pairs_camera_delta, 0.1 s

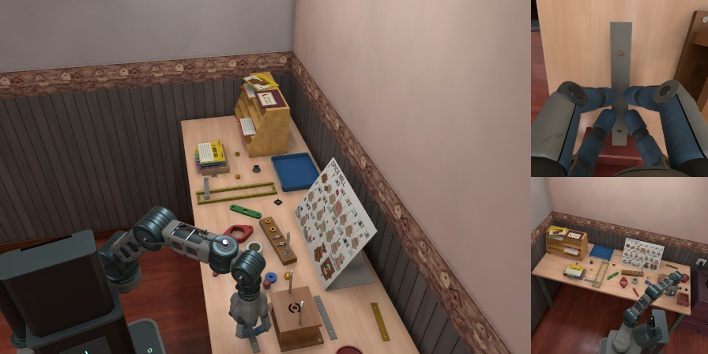R -46 439 1254, -1 79 61, 90 28 -34, 20, tips 0 -18 158, 21 0 158, 0 20 158, -19 0 158. Base. Camera 1184, 1 -79 -61

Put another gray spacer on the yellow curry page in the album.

position x=+1 y=-27 z=-20 rotation rx=+0.1 ry=-0.1 rz=+0.1 grip=-15 thumb thumb_x=+0 thumb_y=+19 thumb_z=-10 index index_x=-26 index_y=+0 index_z=-14 middle middle_x=+0 middle_y=-24 middle_z=-14 ring ring_x=+23 ring_y=+0 ring_z=-14 | base forward=+0 left=+0 turn_left=+0.0
